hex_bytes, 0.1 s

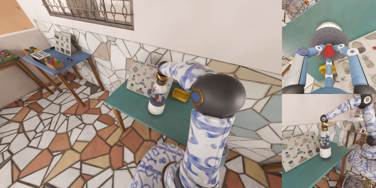R 125 537 435, 0 100 -1, -5 1 100, 22, tips 0 -19 146, 16 10 146, -17 10 146. Base. Camera 1527, 0 75 66, 100 0 0

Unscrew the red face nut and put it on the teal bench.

7F77FD7FF8017FF57FF1F800800800800800800800800800800800800
